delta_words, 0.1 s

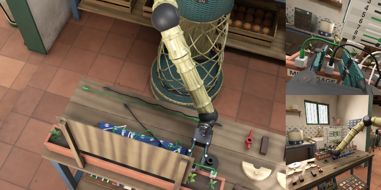R 217 1365 502, -32 4 -95, -95 0 32, 44. Base. Camera 2308, 0 85 52, 100 0 0

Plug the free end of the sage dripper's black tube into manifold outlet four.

R right 1 away 3
